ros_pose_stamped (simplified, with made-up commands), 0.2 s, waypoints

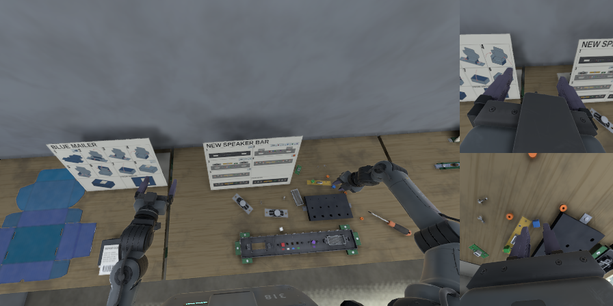R 347 -598 57, 0 0 -100, -80 -60 0, 29. L 371 252 312, 89 -6 -46, -15 -98 -14, 94. Base. Head -4 68. Camera 217 -4 945, 38 -3 -93, -7 -100 0
right_pose: {position: {x: 0.3470, y: -0.5976, z: 0.0574}, orientation: {x: 0.895, y: -0.446, z: 0.001, w: 0.001}}
right_gripper: {position: 0.0288}
left_pose: {position: {x: 0.3706, y: 0.2518, z: 0.3119}, orientation: {x: -0.848, y: 0.100, z: -0.521, w: 0.024}}
left_gripper: {position: 0.0940}
base: {forward: 0.0000, left: 0.0000, turn_left: 0.000}
head: {pan: -0.070, tilt: 1.185}

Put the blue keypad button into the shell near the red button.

right_pose: {position: {x: 0.3475, y: -0.5980, z: 0.0459}, orientation: {x: 0.892, y: -0.452, z: 0.001, w: 0.001}}
left_pose: {position: {x: 0.3705, y: 0.2520, z: 0.3119}, orientation: {x: -0.848, y: 0.101, z: -0.521, w: 0.024}}
base: {forward: 0.0001, left: 0.0000, turn_left: 0.000}
